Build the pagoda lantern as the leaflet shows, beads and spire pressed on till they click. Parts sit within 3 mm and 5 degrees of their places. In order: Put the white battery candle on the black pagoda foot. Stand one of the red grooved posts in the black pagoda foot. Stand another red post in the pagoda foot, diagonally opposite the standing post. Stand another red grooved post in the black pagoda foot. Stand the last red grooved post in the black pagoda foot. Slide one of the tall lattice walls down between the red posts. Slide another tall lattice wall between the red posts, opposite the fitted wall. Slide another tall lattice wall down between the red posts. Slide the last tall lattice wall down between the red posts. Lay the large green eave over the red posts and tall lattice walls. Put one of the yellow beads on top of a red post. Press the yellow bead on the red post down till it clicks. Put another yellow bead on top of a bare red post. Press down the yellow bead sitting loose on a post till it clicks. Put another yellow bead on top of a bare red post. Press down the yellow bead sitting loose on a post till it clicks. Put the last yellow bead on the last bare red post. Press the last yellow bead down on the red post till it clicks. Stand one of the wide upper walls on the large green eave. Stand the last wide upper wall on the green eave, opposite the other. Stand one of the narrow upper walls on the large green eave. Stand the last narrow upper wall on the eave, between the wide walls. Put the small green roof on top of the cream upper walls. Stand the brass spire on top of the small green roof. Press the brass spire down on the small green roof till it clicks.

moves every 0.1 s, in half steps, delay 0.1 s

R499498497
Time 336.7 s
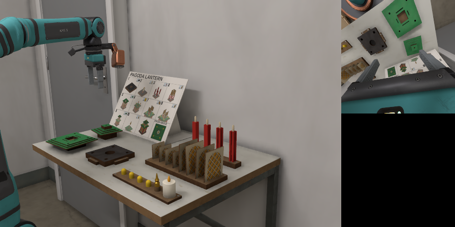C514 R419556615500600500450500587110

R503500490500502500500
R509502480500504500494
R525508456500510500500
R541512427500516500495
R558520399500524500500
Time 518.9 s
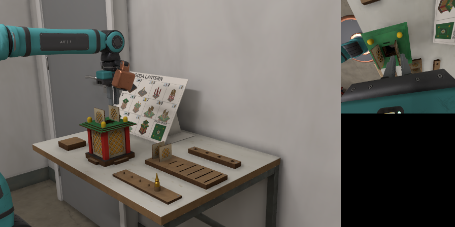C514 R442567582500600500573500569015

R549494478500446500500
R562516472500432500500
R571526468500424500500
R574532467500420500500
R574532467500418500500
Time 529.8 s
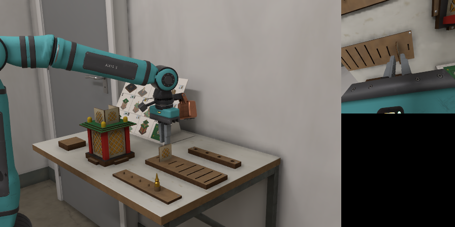C514 R489600556500600500432500574015

hold
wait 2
R500514500
R500530500
R500544500
R498544499
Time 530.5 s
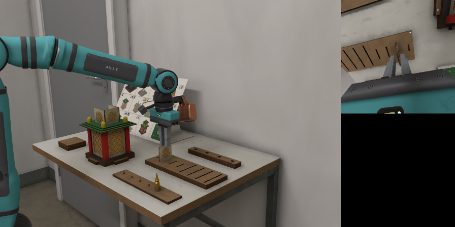C514 R490603557500600500432500574015

R498530499
R498514499
hold
hold
R498498499500500500485
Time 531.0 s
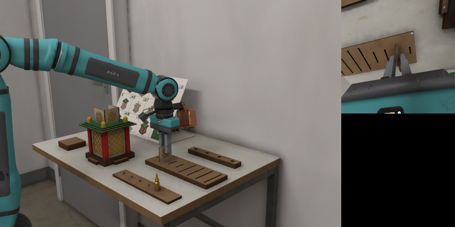C514 R490608557500600500432500574015

hold
hold
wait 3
R498486499
R498470499
R496440501
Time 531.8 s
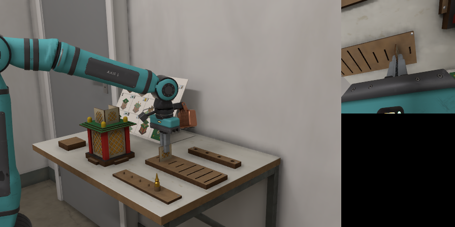C514 R490607557500600500432500574003

R493414502
R483388507
R469372511
R447370521
R427378529
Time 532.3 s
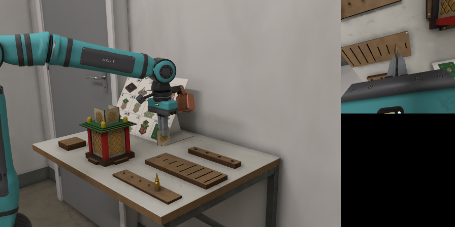C514 R486587558500600500432500574003

R408394537
R395408544
R386420547
R381428550
R378432551
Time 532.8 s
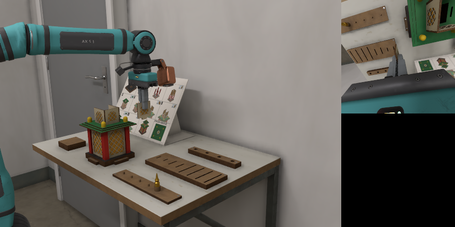C514 R466566567500600500432501574003

R378434551
R378434551
R383438548
R395456544
R412480537
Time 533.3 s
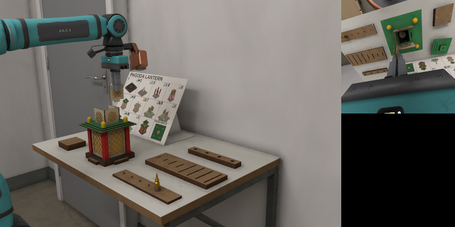C514 R441552578501600500432501574003

R437518526
R459544516
R479548508
R491536503
R496518501
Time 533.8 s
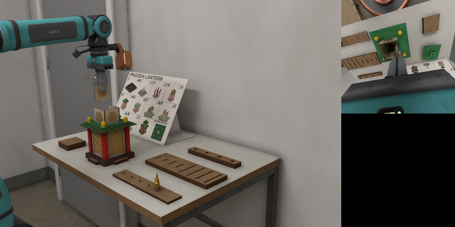C514 R430556582500600500432500574003

hold
hold
hold
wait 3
R499508497
R499518497
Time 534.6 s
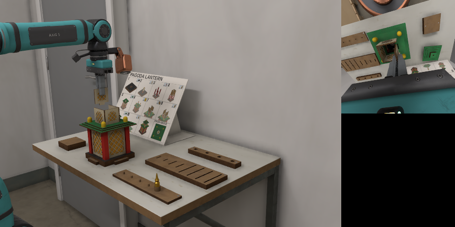C514 R430559582500600500432500574003

R499524497
R498522499
hold
R498504499
R499500497
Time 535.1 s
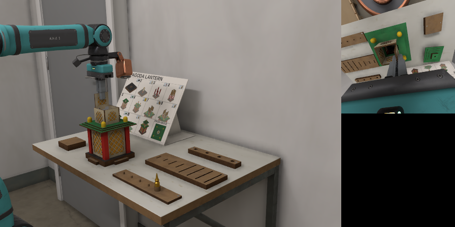C514 R430563582500600500432500574003

hold
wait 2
R498508499
R498522499
R498542499
R499554497
